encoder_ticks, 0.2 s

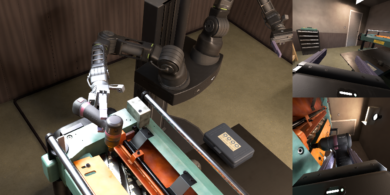R joints -21 -77 -57 110 -69 10 70, 194 -783 249, 74 -68 3, 8 14 99, 53. L joints -15 -8 -60 135 74 65 29, 455 278 127, 76 -63 -13, -65 -75 -15, 110. Torso joints 579. Camera 858 -1438 1269, -43 58 -69, 76 64 7
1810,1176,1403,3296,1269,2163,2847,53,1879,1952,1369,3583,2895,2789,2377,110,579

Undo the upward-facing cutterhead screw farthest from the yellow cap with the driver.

1819,1198,1394,3291,1262,2185,2845,45,1879,1947,1374,3584,2893,2783,2381,110,578
